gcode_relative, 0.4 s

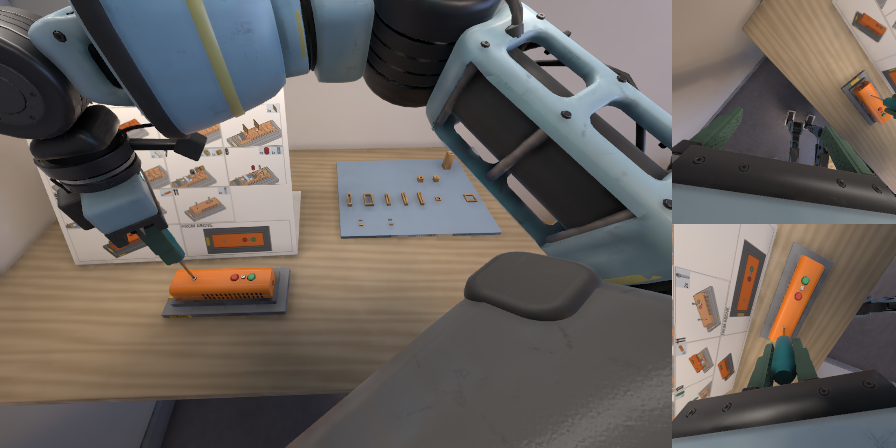R 514 30 140, 0 0 -100, -100 -6 0, 25. L 469 289 265, 0 0 -100, 0 -100 0, 110. Base. Head -34 48. Camera 219 -44 411, 55 -38 -74, -56 -83 0

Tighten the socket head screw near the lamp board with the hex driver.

T1 G91 G1 X0.5 Y0.3 Z4.1 A0.2 B0.2 C21.3 S0.4
